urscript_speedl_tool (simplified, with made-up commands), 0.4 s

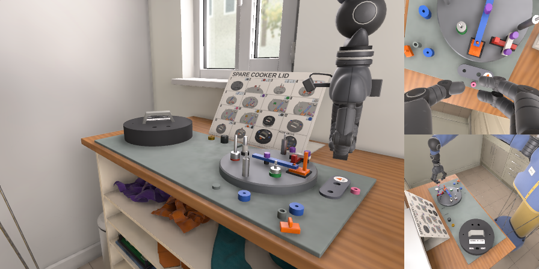R 289 182 492, 3 100 2, 50 -3 87, 24, tips 0 -24 159, 15 22 160, -15 22 160. Base. Camera 278, 0 27 96, 100 1 0

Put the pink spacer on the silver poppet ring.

speedl(in_tool([-0.092, 0.022, 0.108, 0.02, 0.02, 1.13]), a=5)
rq_move(215)
set_thumb([0.000, 0.000, 0.000])
set_index([0.000, 0.000, 0.000])
set_middle([0.000, 0.000, 0.000])
set_base([0.000, 0.000, 0.000])
